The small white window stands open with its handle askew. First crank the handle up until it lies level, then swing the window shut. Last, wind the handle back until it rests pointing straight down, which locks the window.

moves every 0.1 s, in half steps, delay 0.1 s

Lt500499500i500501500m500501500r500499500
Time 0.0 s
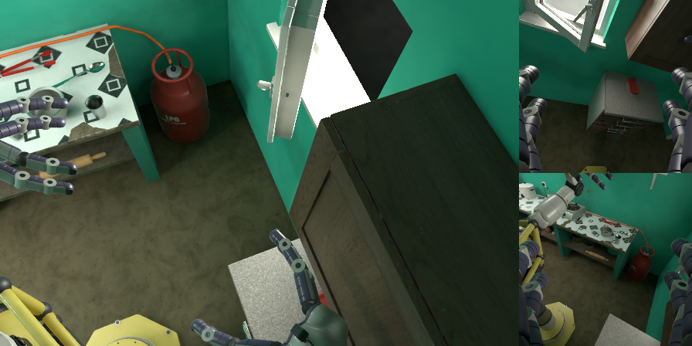C567 R504723286432537564565490575202t529383735i529616735m471616735r471384735e556790167 L397724365588545517535467412202t529617735i529383734m471383734r471617734e270774409

L507502505496498498500t500488500i500512500m500512500r500488500
L518506511490496498500t500488500i500512500m500512500r500488500
L534512524483494496500t500490500i500511500m500511500r500489500
L550518537475492495500t500494500i500511500m500511500r500489500
L559520544469490492500t500495500i500511500m500511500r500489500
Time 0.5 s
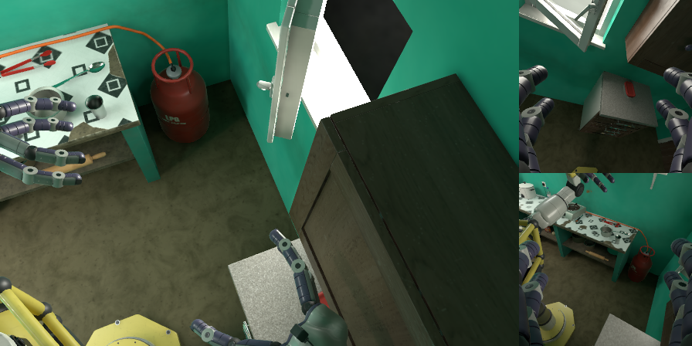C567 R504723286432537564565489575202t529383735i529616735m471616735r471384735e556790167 L403726370588545516538455419177t529602735i529400735m471400735r471600735e272776410

L566522549467488492500t500495500i500511500m500511500r500489500
L568524552465486490500t500493500i500511500m500511500r500489500
L568524555465486490500t500492500i500511500m500511500r500489500
L567522554467486492500t500492500i500511500m500511500r500489500e518524511
L565522555467486492500t500491500i500511500m500511500r500489500e519522510
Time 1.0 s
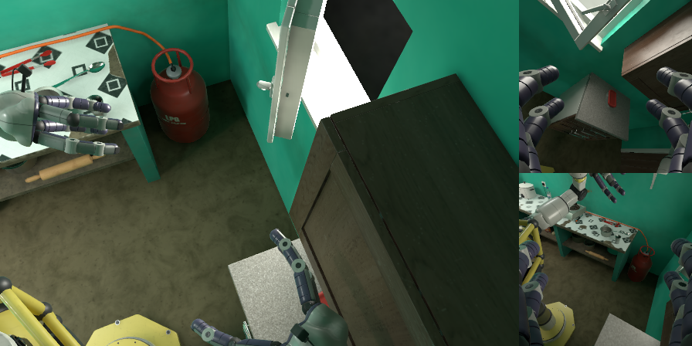C567 R504723286432537564565490575202t529383735i529616735m471616735r471384735e556790167 L423732385589544512543428446144t529589735i529419735m471419735r471581735e279783414

L567522554465486490500t500491500i500511500m500511500r500488500e522524510
L568524558464486491500t500491500i500512500m500512500r500488500e525526510
L568524558465488493500t500491500i500512500m500512500r500488500
L566522556467488492500t500490500i500512500m500512500r500488500
L568522555465486490500t500490500i500512500m500512500r500488500
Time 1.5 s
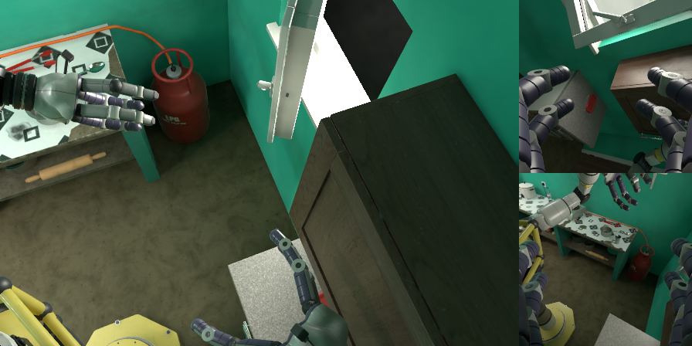C567 R504723286432537564565490575202t529383735i529616735m471616735r471384735e556790167 L439738398590543507544414474114t529575735i529436735m471436735r471564735e288788416

L568522555464484491500t500491500i500512500m500512500r500488500
L568522555465486493500t500489500i500512500m500512500r500488500
L567522554465486493500t500489500i500512500m500512500r500488500
L568524552465486493500t500488500i500512500m500512500r500488500
L568524552464486494500t500488500i500513500m500513500r500487500
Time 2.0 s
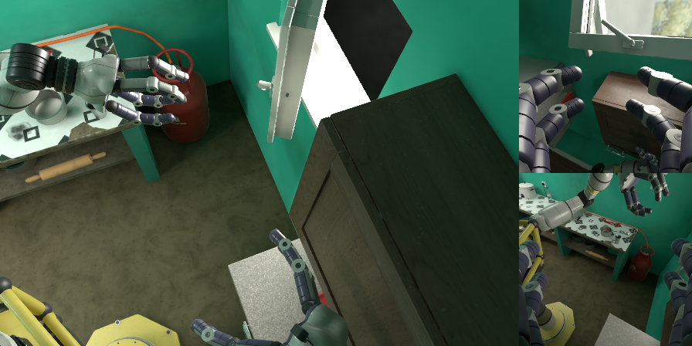C567 R504723286432537564565490575202t529383735i529616735m471616735r471384735e556790167 L459744413591541503540410514073t529555735i529457735m471457735r471543735e299793418

L568524549466488495500t500488500i500512500m500512500r500489500
L570522548465486493500t500487500i500506500m500506500r500494500e541512502
L570522545464486494500t500487500i500504500m500504500r500496500
L566520544465486496500t500499499i500503499m500503499
L566524541465486496500t500494497i500513496m500513496r500487496
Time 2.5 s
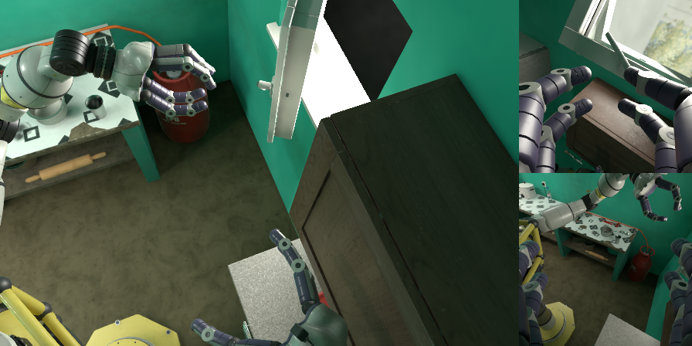C567 R504723286432537564565490575202t529383735i529616735m471616735r471384735e556790167 L478750425592540499535420548048t529541734i529467734m471467734r471533735e312796418

L569524538465486496500t500495500i500500499m500500499r500500499
L570524535465486496500t500491499i500508498m500508498r500491498
L570524532465486496500t500486496i500517494m500517494r500483494
L569524528466486497500t500500501i500495502m500495502r500505502
L563522525469488498500
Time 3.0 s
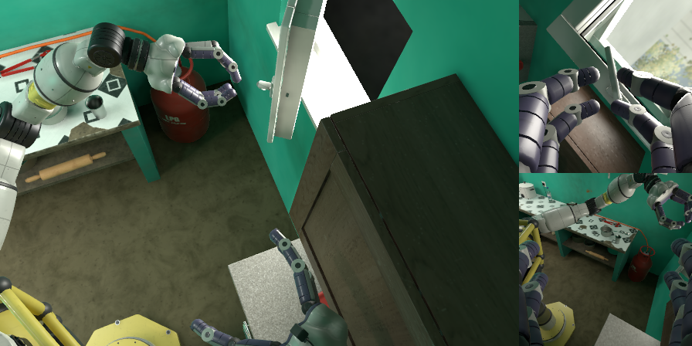C567 R505723286432537564565490575202t529383735i529616735m471616735r471384735e556790167 L496757434592538495528440575029t529530733i529476732m471476732r471525732e327799416

L552518518473490496500
L539512514482492497500r500505501
L521506506490494498500
L507500502
hold
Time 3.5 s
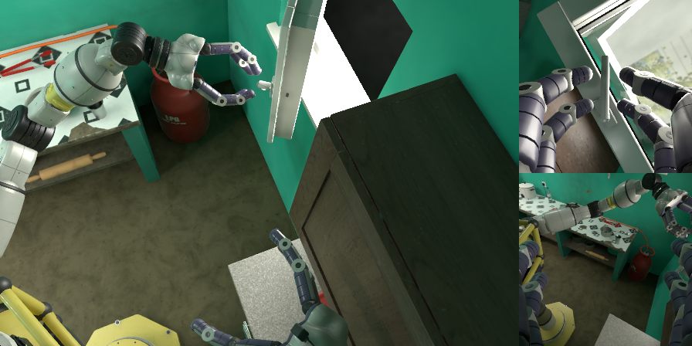C567 R505723286432537564565490575202t529383735i529616735m471616735r471384735e556790167 L504760436593536494525450583041t529533735i529467735m471467735r471533735e335800414

hold
L502500499t500498500i500501500m500501500r500498500
L512502498500498500500t500497499i500504499m500504499r500496499
L522506495502498499500t500492498i500511497m500511497r500488497
L533510493502498499500t500498499i500503499m500503499r500497499
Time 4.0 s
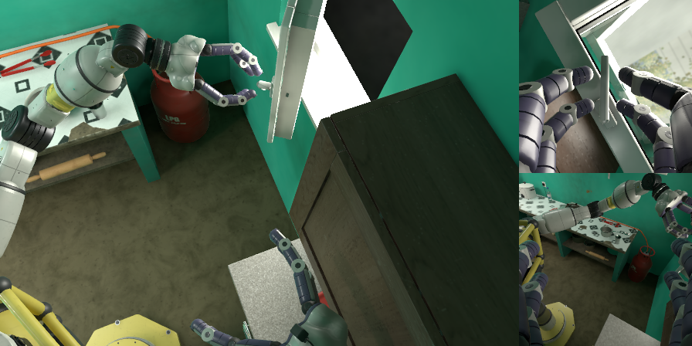C567 R504723286432537564565490575202t529383735i529616735m471616735r471384735e556790167 L506760436593536495523450583032t529529734i529471733m471471733r471528734e336800414

L537514494t500491497i500512496m500512496r500488496
L533514498t500498501i500500502m500500502r500499502
L523510499i500500502m500500502
L513504500i500498502m500498502r500502502
Lt500490497i500515495m500515495r500485495
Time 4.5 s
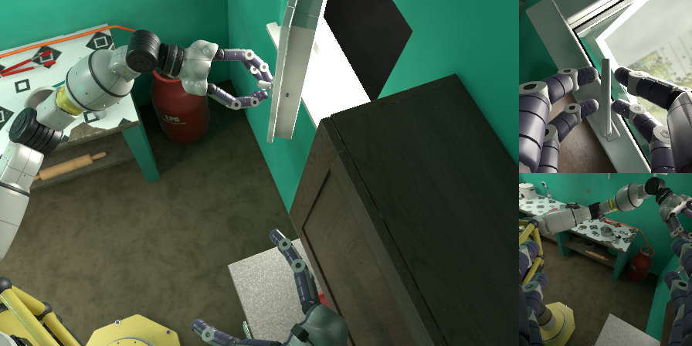C567 R505723286432537564565490575202t529383735i529616735m471616735r471384735e556790167 L513763435593536496523450583025t529526734i529475734m471475734r471524734e341800412

L500500500t500501500i500499500m500499500r500499500
Lt500496499i500506498m500506498r500493498
Lt500497499i500504499m500503499r500496499
Lt500494498i500508498m500508498r500492497
Lt500495499i500507498m500506498r500494498
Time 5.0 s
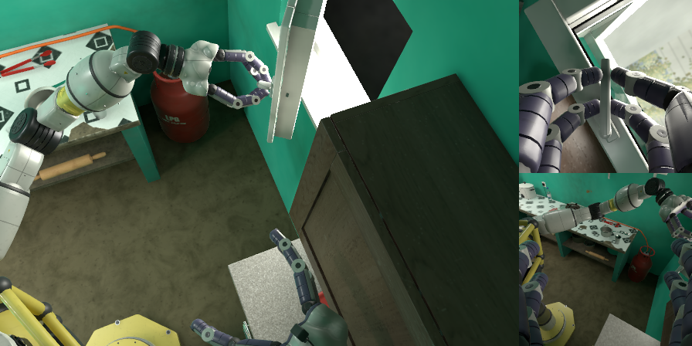C567 R505723286432537564565490575202t529383735i529616735m471616735r471384735e556790167 L513763435593536496523450583008t529518732i529484732m471485731r471515732e341801412

Li500507498m500506499r500493498
Lt500496499i500508497m500507498r500491497
Lt500495499i500510497m500508498r500491497
Lt500495498i500511496m500508497r500490496
Lt500494498i500512496m500509496r500489496
Lt500494497i500512495m500510495r500488495
Lt500493497i500513495m500511495
L498500501502500499500t500492497i500514494m500512495r500487494
L500498503506500498500i500515494r500486494
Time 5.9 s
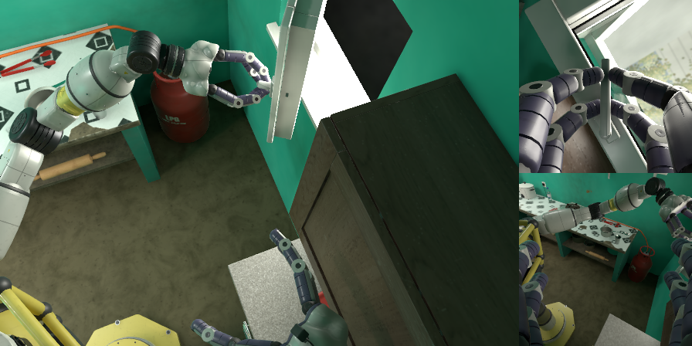C567 R505723286432537564565490575202t529383735i529616735m471616735r471384735e556790167 L513763435593536497523449583005t530516732i529485732m471488731r471512732e341800412

L500496506512500495500t500491496i500516493m500513494r500485493
L502492512520502493500t500491496i500518493m500513494r500484493
L503488516529502491500i500521491m500514493r500483492
L504484520535502489500i500524490m500515493r500482491
L504482520538502486500t500493497i500525489m500516492r500481490
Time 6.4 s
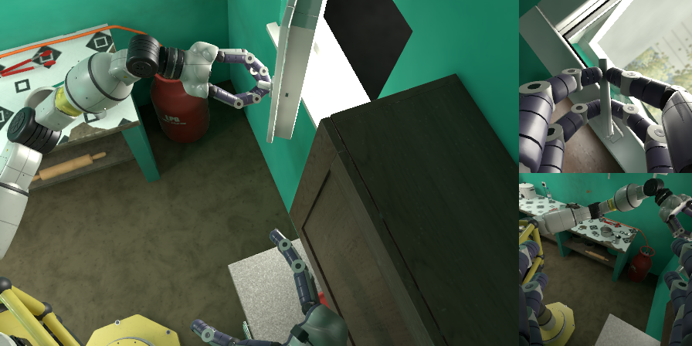C567 R505723286432537564565490575202t529383735i529616735m471616735r471384735e556790167 L514761437594533504521431569004t530512730i529483732m471489731r471511732e339800413

L503480519541502486500i500526489m500517492r500481490
L503478519541502486500t500492496i500527488m500518491r500480489
L501476517541502486500t500491496i500528487m500519491r500479489
L501474517541502486500i500529487r500478489
L502474514541504486500t500490496i500530486m500520490r500478488
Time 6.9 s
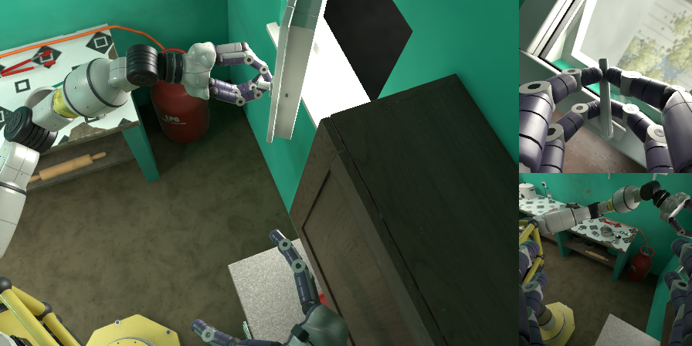C567 R504723286432537564565490575202t529383735i529616735m471616735r471384735e556790167 L514757441596523515515410541003t530512730i529483732m471490730r471510731e336802414

L502474512540504485500i500531485m500521489r500477488
L501472510540504485500t499489495i500531486
L499470508542506485500m500522488r500476487
L501470507542506488500t500488495m500523488r500476487
L501470504541506486500t500487494i500533484m500524487r500475486
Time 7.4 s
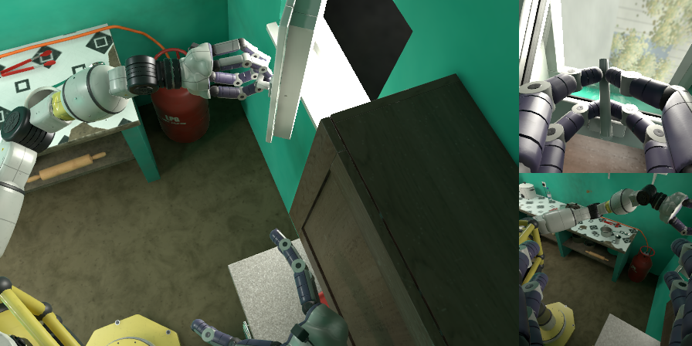C567 R505723286432537564565490575202t529383735i529616735m471616735r471384735e556790167 L514752443597510520508401511003t530511730i529483732m471490730r471509731e332805416

L501472502536506487500
L500474500535508489500i500534484m500525487r500475486
L500476500528508492500e491506502
L500480500520508493500t500486493m500525486r500474485e491500502
hold
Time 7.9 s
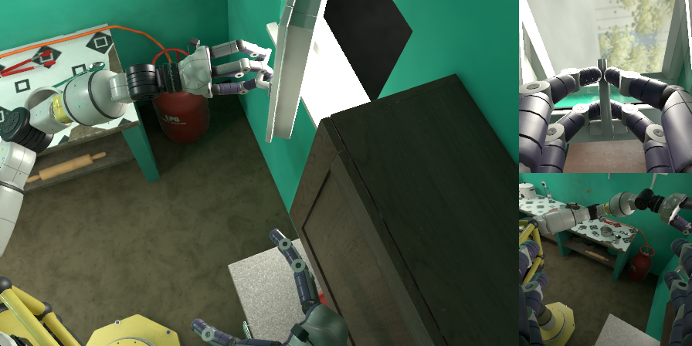C567 R505723286432537564565490575202t529383735i529616735m471616735r471384735e556790167 L515748443598500522503401487002t530508728i529480732m471491730r471509731e330807416

hold
hold
L513480494507506496500
L528482489506502498500
L553484481499496498500r500473485
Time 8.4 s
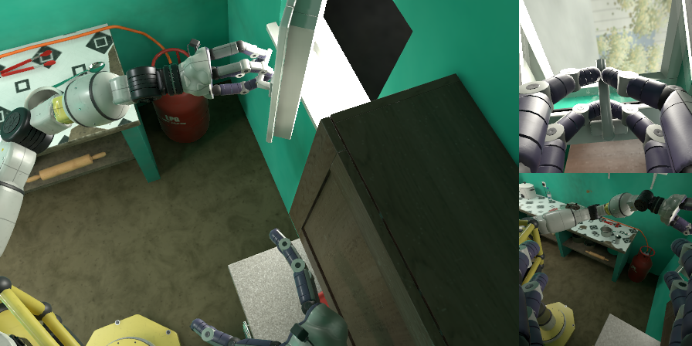C567 R504723286432537564565490575202t529383735i529616735m471616735r471384735e556790167 L517748442597500525503401488000t530506727i529480732m471491730r471509731e333807416

L573488477493490501500
L594492475491484502500
L605496476491480502500
L612496481494480502500e624470436
L612496486498482501500e619458430
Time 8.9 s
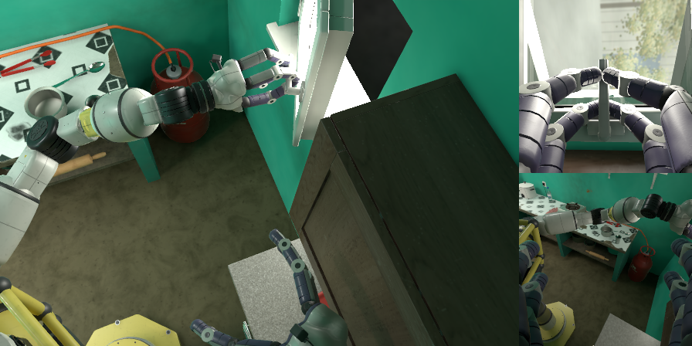C567 R504723286432537564565490575202t529383735i529616735m471616735r471384735e556790167 L538748437590506544507400498000t530507727i529482731m471489731r471507730e361803404

L601496492501484502500i500533485e606462428
L584496497501486502500
L562498499500492500500
L540498500502500499500
L517498501
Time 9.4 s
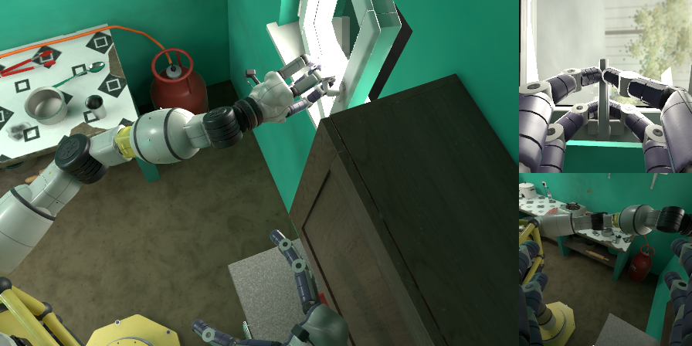C567 R505723286432537564565490575202t529383735i529616735m471616735r471384735e556790167 L558748437580507559509400500000t530507727i529482732m471489731r471508730e384794386

L504498502502508499500
hold
hold
R499502508495506504500t500506500i500494500m500494500r500506500 Lt499492497i500526489m500520489r500481490
R497502515491512508500t500512500i500488500m500488500r500512500 L501498502497508500500t500497499i500509497m500507497r500494497
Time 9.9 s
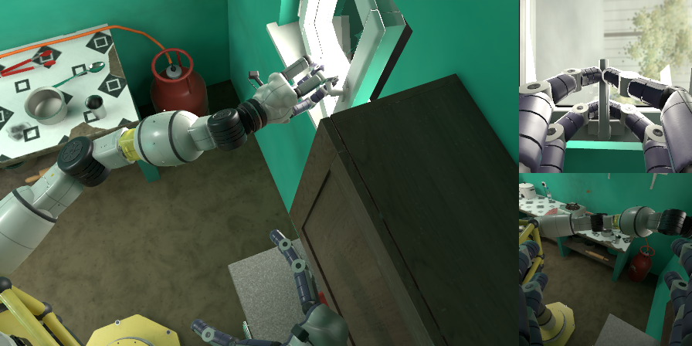C567 R505724287433537565567493574199t529388735i529612735m471612735r471388735e556790166 L558748437580506560508400500000t530507727i529482732m471490731r471507730e385795385

R498504523489518512500t500511500i500489500m500489500r500511500 Lt500501500i500499500m500499500r500501500
R498506528486522515500t500508499i500489499m500489499r500511499 L501500502496510498500t500503500i500497500m500497500r500504500
R499508533483526517500t500506500i500489500m500489500r500511500 Lt500505501i500496500m500496500r500506500
R497506537483528520500t500505500i500489500m500489500r500511500 Lt500519505i500489502m500485501r500519502
R496506535483530520500t500506500i500488500m500488500r500512500 Lt499524507i500486502m500482501r500519503
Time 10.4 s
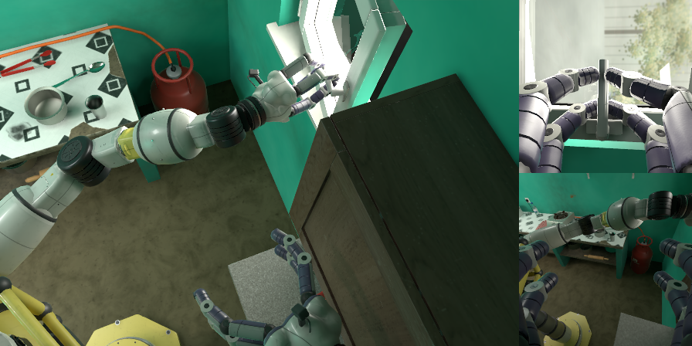C567 R504725296442538573581515557166t529402735i529593735m471593735r471407735e555788164 L559748437582507557507400502022t530521730i529473733m471477733r471521732e384795386

R496508535483530517500t500508500i500489500m500489500r500511500 L499502496t499517506i500492502m500486502r500514503
R497508539483528517500t500508500i500489500m500489500r500511500 L493502495t499505503i500499501m500495502
R497508542484528519500t500509500i500488500m500488500r500512500 L484500493m500500501r500502501
R498506541484530519500t500509500i500488500m500488500r500512500e490472495 L472500492
R498506541486530517500t500509500i500488500m500488500r500512500e489468496 L460498490
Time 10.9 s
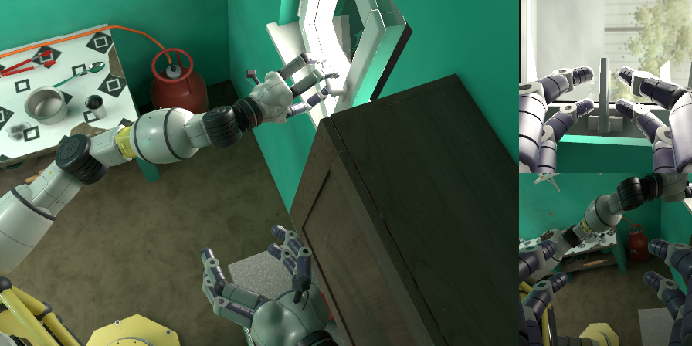C567 R504728307456542579588538529133t529416735i529574735m471574735r471426735e553782163 L554748435582507556507400501036t529531735i529469734m471469735r471530734e381796389

R494506542485530516500t500509500i500488500m500488500r500512500e488466502 L439498494r500501500
R496508545485530516500t500510500i500488500m500488500r500512500 L422502504
R496506548486530517500t500510500i500488500m500488500r500512500 L409508517
R496508548486530517500t500510500i500488500m500488500r500512500 L403510525
R498508549485530516500t500511500i500488500m500488500r500512500 L401508532e409516554
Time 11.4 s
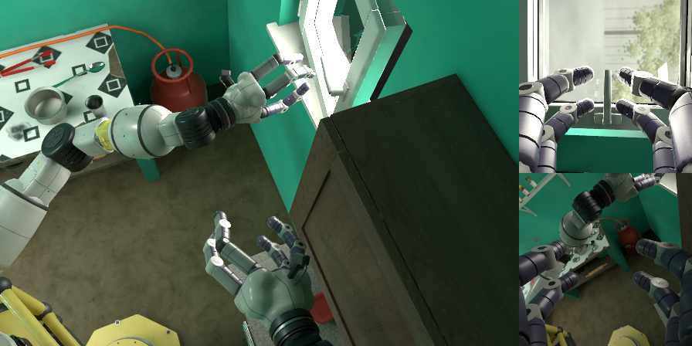C567 R504730319470548583584555499098t529432735i529555735m471555735r471445735e550772167 L532749438582506556507400501036t529531735i529469734m471469735r471531734e363803403

R498506549486532515500t500512500i500488500m500488500r500512500 L401508538
R499508554486532515500t500512500i500488500m500488500r500512500 L403510543
R499508554486534515500t500512500i500488500m500488500r500512500 L406512546
R500510558488534513500t500512500i500488500m500488500r500512500 L407512548
R498508559490534513500t500512500i500495500m500495500r500505500e472446535 L407512551e410512530
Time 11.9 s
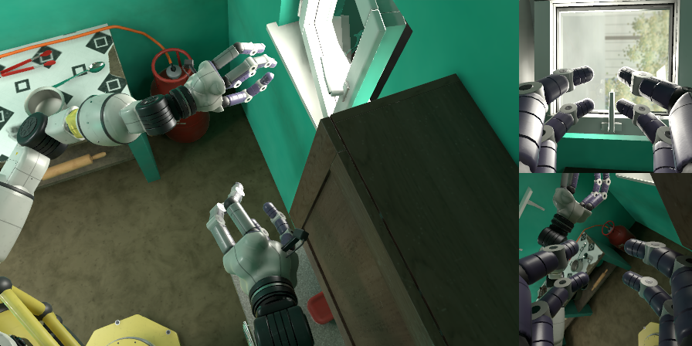C567 R505733334486556582570564468059t529452735i529537735m471537735r471463735e545760176 L506752449583506556507400501036t529531735i529469734m471469735r471531734e340809414

R501508562490536513500t500512500i500495500m500495500r500505500 L405512552
R501508562489536512500t500512500 L406512554
R499510567491536511500t500505498i500488497m500488497r500512497 L408516555
R502510570494538508500t500504500i500499500m500499500r500501500 L411514555e410510514
R506512571497538508500 L415510551
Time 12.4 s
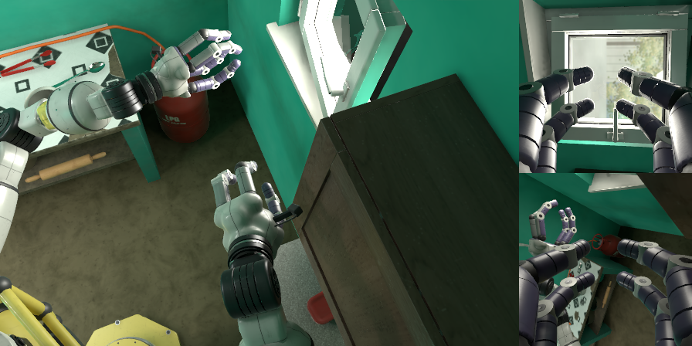C567 R506736350503562578549567445039t529465734i529529733m471529733r471471733e536747190 L484755462583507556507400501036t529531735i529469734m471469735r471531734e315813420

R504510573498538507500 L425510545
R508512577500540506500 L445508534
R508514580501540504500i500501500m500501500r500499500e442452565 L465508524
R509514579504540502500 L483502511
R512512579507540499500
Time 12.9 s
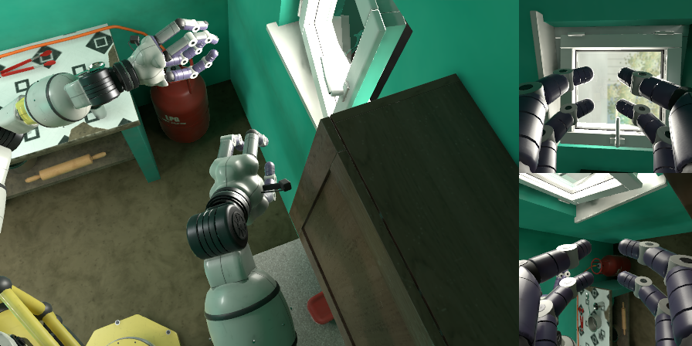C567 R510739372528564571519569430042t529466735i529533735m471533735r471467735e522735208 L471757470583507556507400501036t529531735i529469734m471469735r471531734e302815421

R513514581510538497500
R518516582513538494500
R520516582518536493500
R521516580521534490500
R527516577522534489500
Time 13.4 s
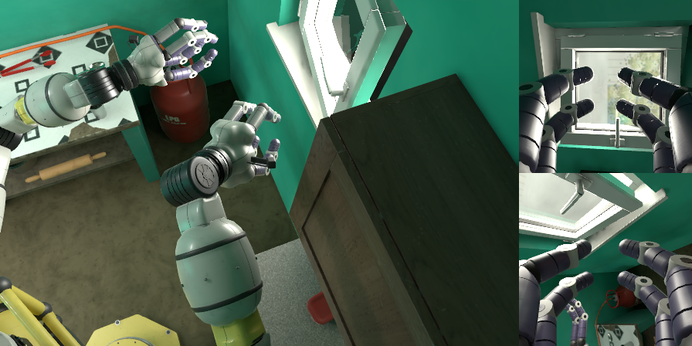C567 R516743391550556566500576435042t529466735i529534735m471534735r471466735e507731228 L471757470583507556508400502036t529531735i529469734m471469735r471531734e303815421

R528518576525532489500
R530516575528528487500
R534516571530526485500e455512562
R537516568531526484500e457518563
R539516564531522484500e462526564
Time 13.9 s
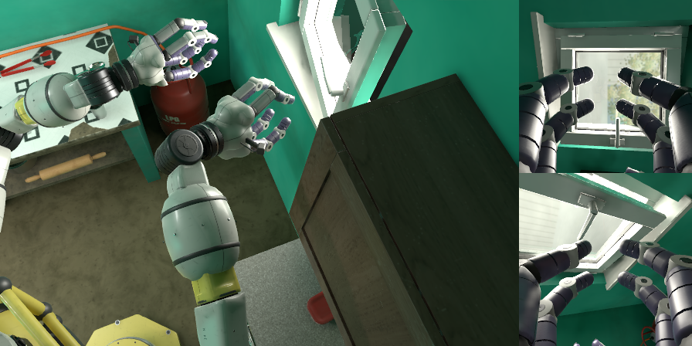C567 R526746409571536560493589455042t529466735i529534735m471534735r471466735e494734246 L471757470582507556508400502036t529531735i529469734m471469735r471531734e303815421

R542518561531520484500e468534561 L500500500
R544516557533518483500
R545516556533516483500
R548516553533514483500
R552514548533514483500
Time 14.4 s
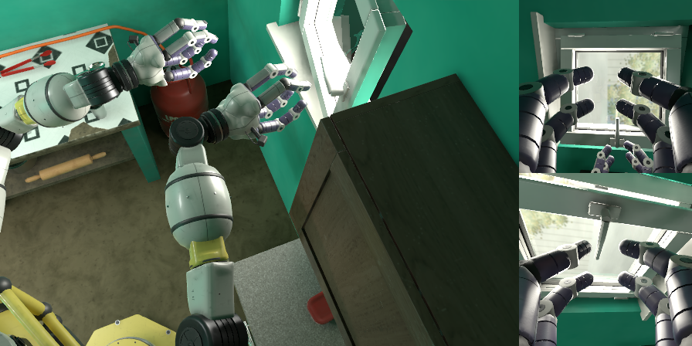C567 R540749426585508552500599486042t529466735i529534735m471534735r471466735e486746264 L471757470582507556508400502036t529531735i529469734m471469735r471531734e303815421

R549514542530512482500
R537510531524508485500
R528508521517504489500
R516502510510502494500
R505502503
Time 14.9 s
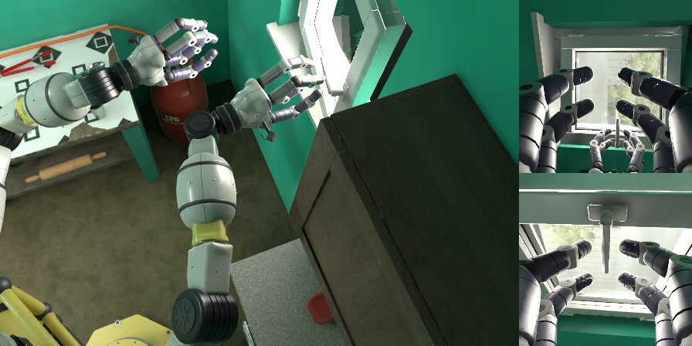C567 R548750432588492547508600502042t529467735i529534735m471534735r471466735e482759275 L471757470582507556508400502036t529531735i529469734m471469735r471531734e303815421

hold
hold
R511500507499500498500t500501500
R520500514t500505498i500493498m500493498r500507498
R528500521t500505500i500495500m500495500r500505500
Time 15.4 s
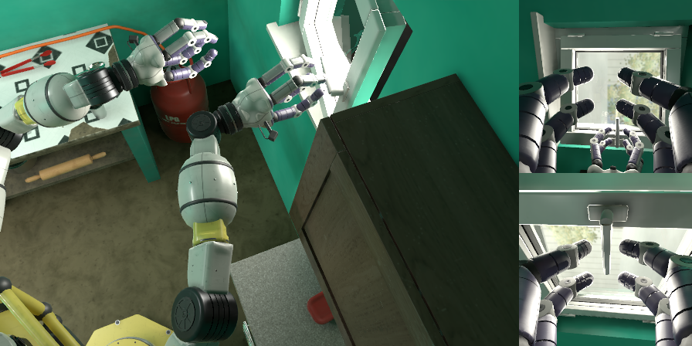C567 R550749433588492547509600501038t529468734i529532734m471532734r471468734e481761276 L471757469583507556508400502036t529531735i529469734m471469735r471531734e303815421

R530500519
R527498516t500503501i500497501m500497501r500503501
R520498512t500501500i500498500m500498500r500502500
R511500507500500497500t500509497i500487496m500487496r500513496
Rt500502500i500498500m500498500r500502500
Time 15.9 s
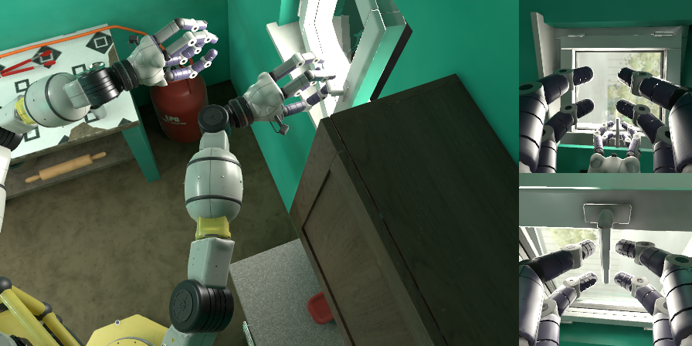C567 R557749437588492546509600501024t529475734i529524734m471524734r471476734e478767281 L471757470582507556508400502036t529531735i529469734m471469735r471531734e303815421

Rt500506499i500492498m500492498r500508498
Rt500501502i500500502m500500502r500500502
Rt500503501i500498501m500498501r500502501
Rt500503501i500504502m500498502r500501502
Rt500505500i500503500m500496500r500504500
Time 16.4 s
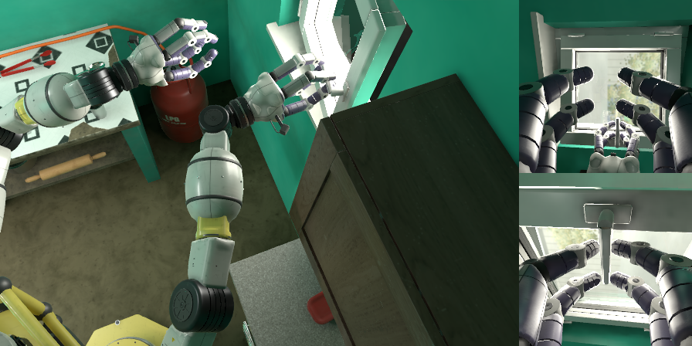C567 R556749437588491546509600501015t529480735i529521734m471520734r471480734e479767280 L471757470583507556508400502036t529531735i529469734m471469735r471531734e303815421

Rt500505500i500503500m500495500r500505500
Rt500500499m500495500r500505500
Rt500499499m500500499r500505500
Rt500506498i500494498m500493497r500506498
Rt500517494i500479492m500479491r500520491
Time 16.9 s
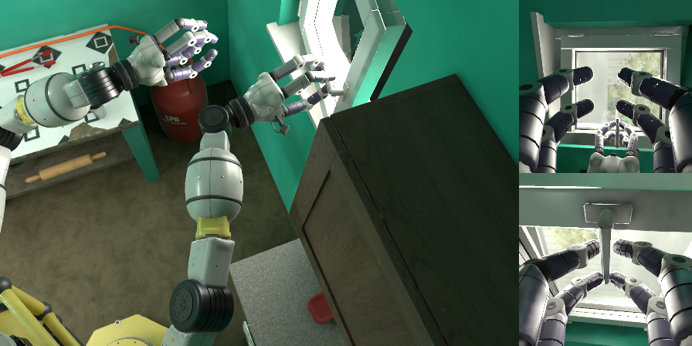C567 R556749437588491546510600501015t529483734i529522734m471517734r471485735e479767280 L471757469583507556508400501036t529531735i529469734m471469735r471531734e303815421

Rt500522491i500473488m500471487r500527486
Rt500523489i500472487m500470485r500527486
Rt500525488i500469485m500468484r500529485
Rt500527486i500465482m500465481r500532482
Ri500466483
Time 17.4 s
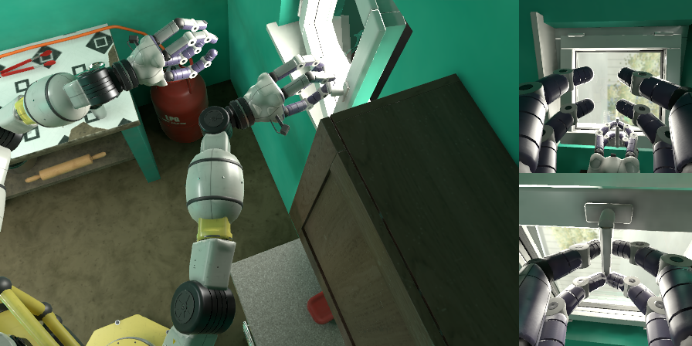C567 R556749437587491548510600501008t530485734i529519733m471513733r471489733e480766279 L471757469583507556508400501036t529531735i529469734m471469735r471531734e303815421

Rm500465482
R503502500
R511502501501500502500
R525502502501496502500
R551500504503492503500
R566500507502488506500
R572498510504484507500
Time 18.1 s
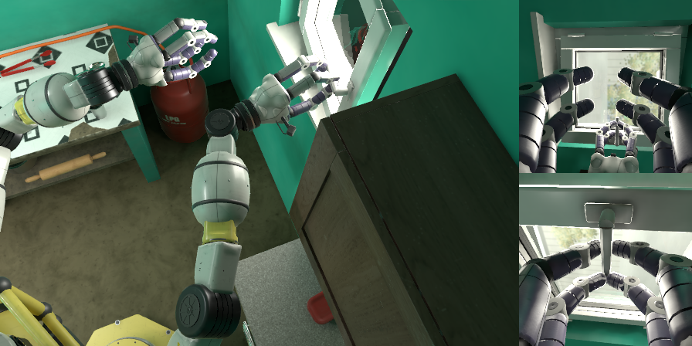C567 R562749437585492553509600501008t530485734i529519733m471513733r471489732e487765275 L471757469583507556507400501036t529531735i529469734m471469735r471531734e303815421

R566498509505486506500
R553498510504490505500
R542498509504494505500
R529500509504498505500
R523500509
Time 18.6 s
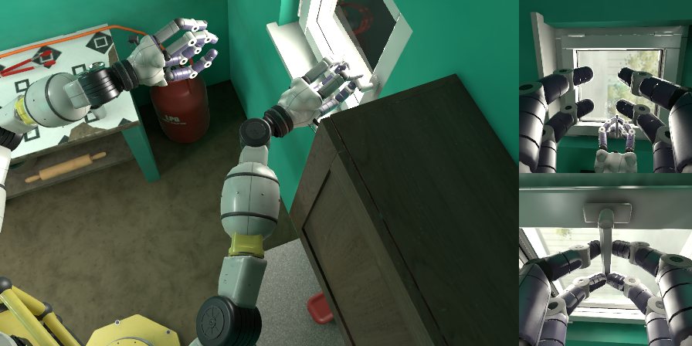C567 R577749440577495564504600502008t530485734i529519733m471514733r471490732e496766271 L471757469583507556508400501036t529531735i529469734m471469735r471531734e303815421

R515500508504504502500i500465482m500464481r500531483
R515500508i500466483r500533482
hold
hold
R513504510499506498500
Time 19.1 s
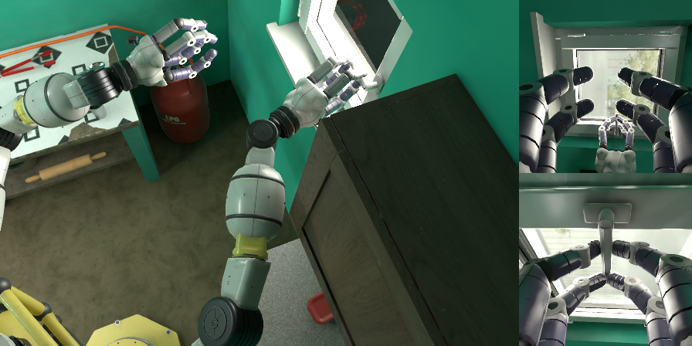C567 R578749440576495565505600502008t530485734i529519733m471514733r471490732e497767271 L471757469583507556507400501036t529531735i529469734m471469735r471531734e303815421

R513506510492506497500
R514514507485506495500
R514522507475506490500e476506518
R512528505467506486500 L503504503
R514532504463506484500
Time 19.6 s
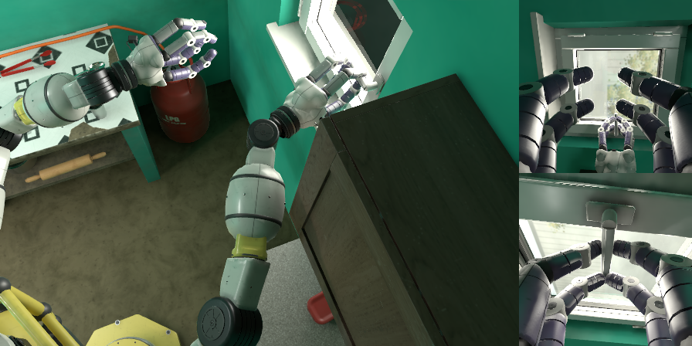C567 R578750440576499565512598488008t530487733i529520733m471511733r471487733e496765270 L471757469583507556507400501036t529531735i529469734m471469735r471531734e303815421

R514534501460506484500
R514534498459506483500
R516532497459506483500
R516532494459506483500 L503502503
R518532493460506481500
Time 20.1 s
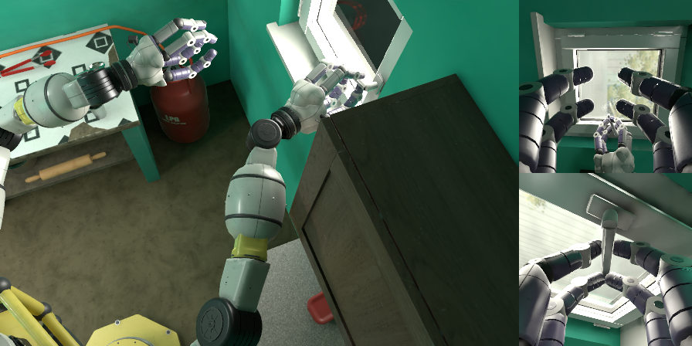C567 R578756439576508565526587458008t530486733i529520733m471511733r471487733e496763269 L471757469583507556507400501036t529531735i529469734m471469735r471531734e303815421

R518530490460506481500
R518530487459506480500
R520528486460506481500
R521526485460506481500
R520524483459506480500
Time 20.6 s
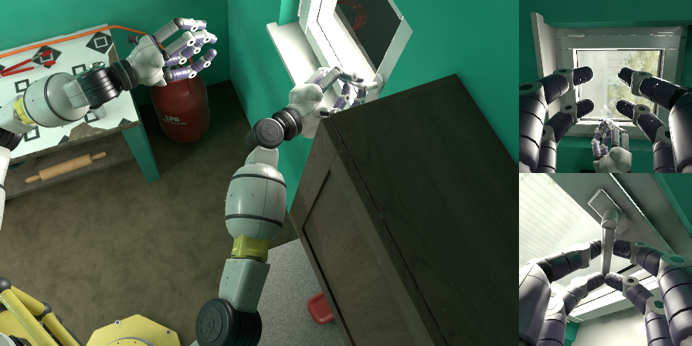C567 R580761435577518561539562432008t530486733i529519733m471511732r471486733e495762269 L471757469583507556507400501036t529531735i529469734m471469735r471531734e303815421

R521522482459504480500
R522520479460504481500
R523518478461504478500
R523516478461504478500
R523514475461504478500
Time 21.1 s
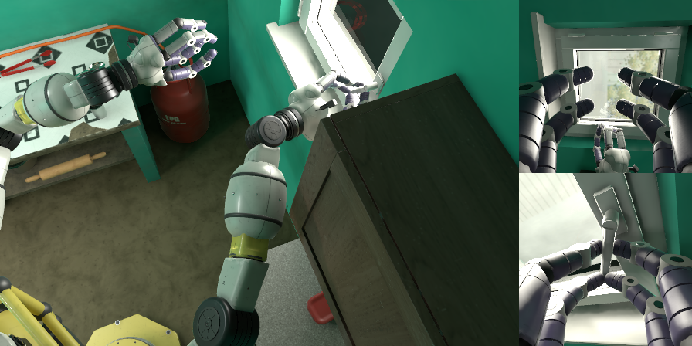C567 R582764431579526556547534419008t530486733i529519733m471510732r471486733e494762270 L471757470583507556507400501036t529531735i529469734m471469735r471531734e303815421

R523512475461504478500
R523510475461504478500
R523508475462504477500
R523506475463504479500
R523504475468504480500
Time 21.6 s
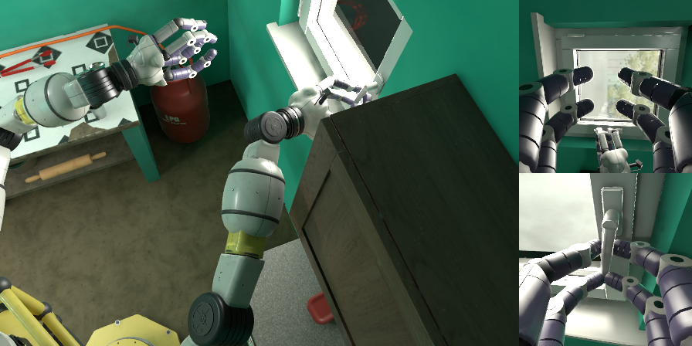C567 R584766426582533547551498414007t530486733i529519733m471510732r471486733e490763273 L471757470583507556507400502036t529531735i529469734m471469735r471531734e303815421

R520502480474504482500
R520502483481504484500
hold
Rm500470483r500539479
hold
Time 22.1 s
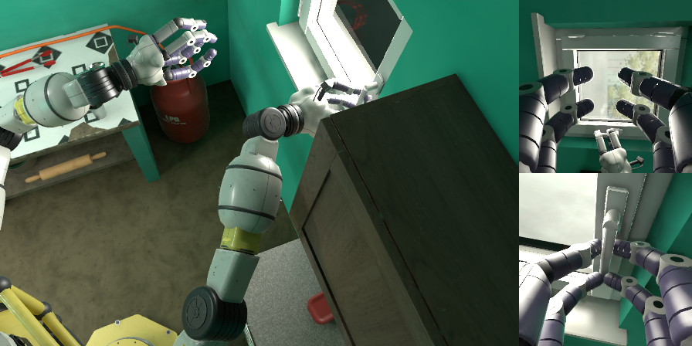C567 R584766425583534545551488415008t531486733i529519733m471509732r471484734e487765276 L471757470583507556507400502036t529531735i529469734m471469735r471531734e302815421

Rm500469482r500539480
R517502489t499519491i500473488m500476487r500530486
R515504493503504495500t500507497i500490496m500492496r500511496
R513504497512504498500t500499500i500501500m500501500r500499500
R510504499516504500500t500498499i500503500m500503500r500496500
R508504503518502503500t500501499i500502500m500501500r500498501
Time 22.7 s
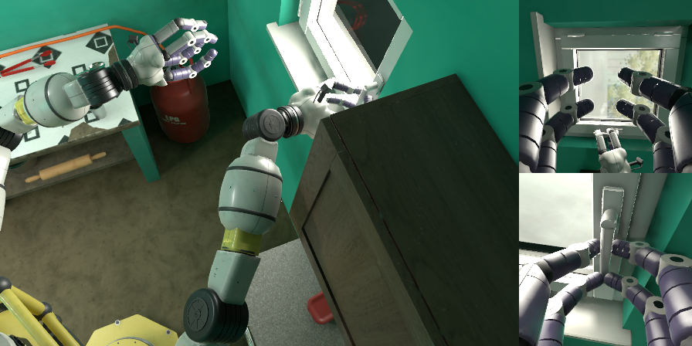C567 R584766425584531545548496413011t531482734i529519733m471511732r471482733e488764274 L471757469583507556508400502036t529531735i529469734m471469735r471531734e303815421

R508504503514500501500t500500499i500504500m500502500r500497501 L503500500
Rt500492500i500512500m500513501r500492500
Rt499489500i500516501m500516502r500492500
R510504499504498502500i500518502m500517503r500493501
Rt499497501i500518502m500508502
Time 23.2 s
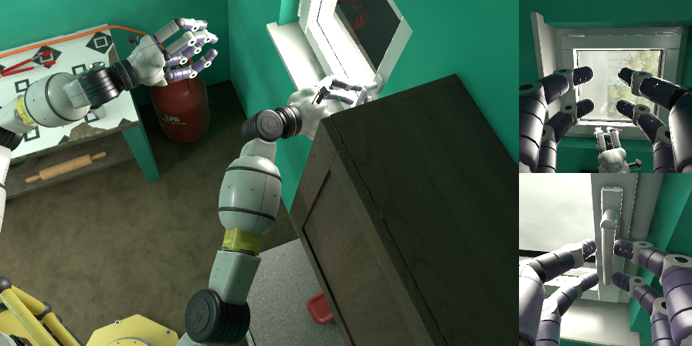C567 R584766426584529546548499413028t530472734i529526733m471527734r471474734e489764274 L471757470582507556508400502036t529531735i529469734m471469735r471531734e303815421

R512500492i500516502m500501501 L500500497
R505498488i500517502m500498500
R497496484i500518503
R486490475i500517503
R471486469t500493500i500524503m500506500r500493500
